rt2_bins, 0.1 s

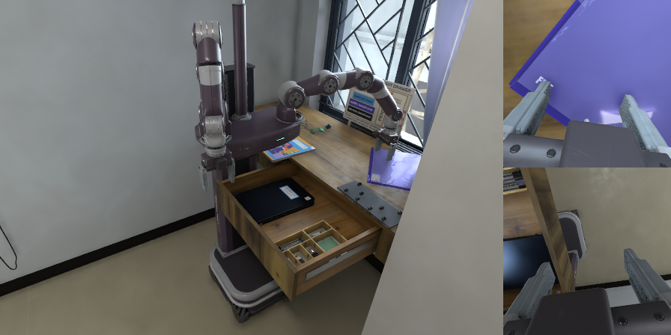R 255 -276 1065, 1 0 -100, 0 -100 0, 94. L 252 672 899, 0 -1 -100, 95 -30 0, 94. Base. Camera 1085 -637 1696, -72 44 -54, 52 85 -1

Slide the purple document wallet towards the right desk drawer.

0 128 128 128 128 128 128 0 128 128 128 128 128 128 1 128 128 128
